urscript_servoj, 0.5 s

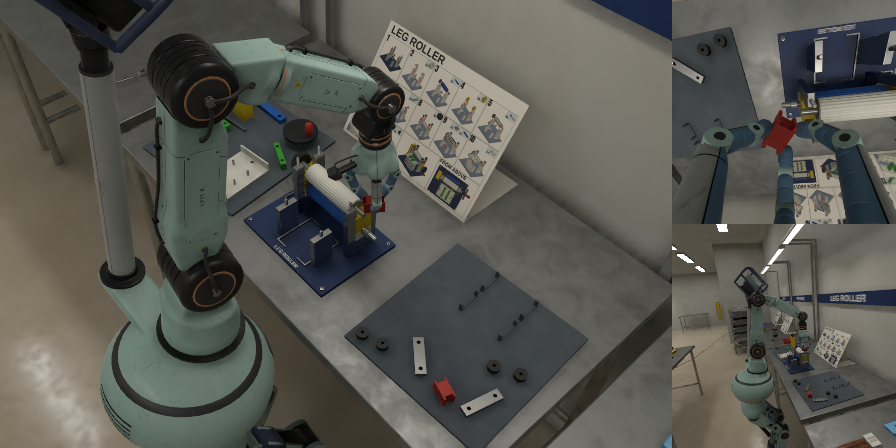R joints 8 -7 120 0 57 -62, 333 -52 1069, 1 -2 -100, 60 80 -1, 28, tips 0 -24 147, 18 12 146, -17 12 145. Torso joints 257. Base. Camera -339 -729 2076, 43 50 -75, 76 -65 0
servoj([0.1432, -0.1141, 2.0998, 0.0023, 0.9936, -1.0749])
rq_move(205)
set_thumb([0.000, -0.024, 0.147])
set_index([0.018, 0.012, 0.146])
set_middle([-0.017, 0.012, 0.145])
set_torso([0.257])
set_base([0.000, 0.000, 0.0000])

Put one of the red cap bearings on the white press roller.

servoj([0.0117, -0.1299, 2.0866, -0.0172, 1.0154, -1.5370])
rq_move(232)
set_thumb([0.000, -0.017, 0.145])
set_index([0.015, 0.007, 0.144])
set_middle([-0.014, 0.008, 0.143])
